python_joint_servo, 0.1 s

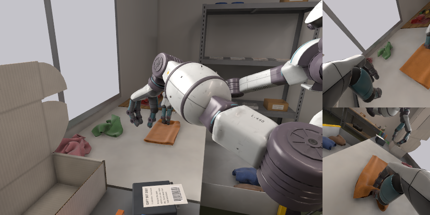R joints 86 42 -50 83 96 -78 -59, 787 -199 824, 1 6 -100, 5 100 6, 2, tips 22 51 150, 30 75 154, 6 73 154. L joints 101 48 -61 104 60 -75 34, 807 182 966, 0 0 -100, -95 30 0, 29, tips 21 -33 153, 30 -83 154, 6 -83 154. Torso joints 374. Base. Camera 572 897 1273, 22 -93 -31, -97 -23 1
right.servo_j([1.501, 0.733, -0.865, 1.442, 1.682, -1.358, -1.031])
right.gripper.move(0.002)
right.move_thumb(0.022, 0.051, 0.150)
right.move_index(0.030, 0.075, 0.154)
right.move_middle(0.006, 0.073, 0.154)
left.servo_j([1.765, 0.843, -1.066, 1.822, 1.044, -1.309, 0.592])
left.gripper.move(0.029)
left.move_thumb(0.021, -0.033, 0.153)
left.move_index(0.030, -0.083, 0.154)
left.move_middle(0.006, -0.083, 0.154)
torso.move(0.374)
base.move(0.000, 0.000, 0.000)

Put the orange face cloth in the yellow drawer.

right.servo_j([1.515, 0.732, -0.864, 1.452, 1.680, -1.371, -1.015])
right.gripper.move(0.000)
right.move_thumb(0.024, 0.068, 0.144)
right.move_index(0.029, 0.058, 0.148)
right.move_middle(0.006, 0.066, 0.151)
